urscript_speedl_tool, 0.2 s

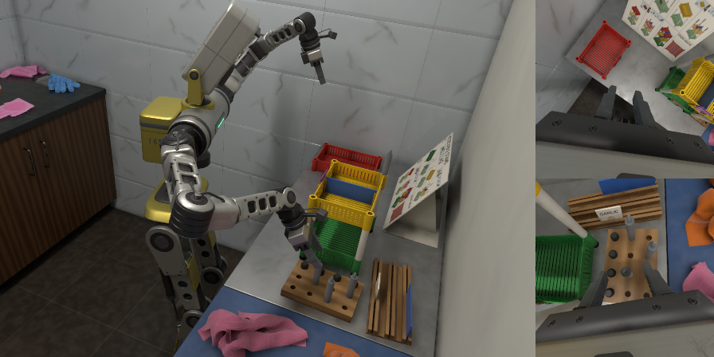R 210 805 923, 57 82 -9, -17 0 -99, 61. L 240 496 1536, 42 91 1, 3 0 -100, 30. Base. Camera 936, 4 52 85, 100 -9 0

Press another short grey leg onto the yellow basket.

speedl(in_tool([-0.054, -0.001, 0.132, -0.06, -0.01, -0.03]), a=5) # right
rq_move(163) # right
speedl(in_tool([0.000, 0.000, 0.000, 0.00, 0.00, 0.00]), a=5) # left
rq_move(186) # left
set_base([0.000, 0.000, 0.00])
